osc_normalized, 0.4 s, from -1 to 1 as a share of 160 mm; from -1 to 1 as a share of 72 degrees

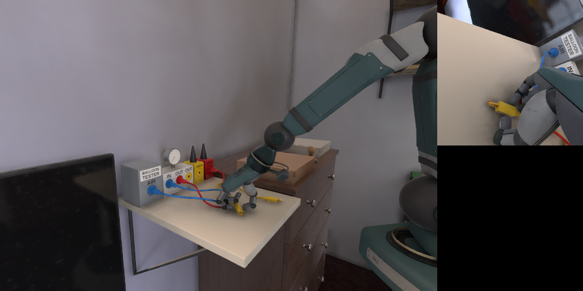R 432 -206 3, -12 -17 -98, 97 -23 -8, 14, tips 17 27 107, 17 67 107, 7 44 74. Base. Camera 586 353 298, -17 -97 -19, -98 17 0

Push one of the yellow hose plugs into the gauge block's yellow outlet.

[0.000, -0.003, -0.006, 0.000, 0.000, 0.000, 0.75, -0.001, 0.020, -0.004, 0.001, -0.015, 0.000, 0.000, 0.000, 0.000, 0.000, 0.000, 0.000]
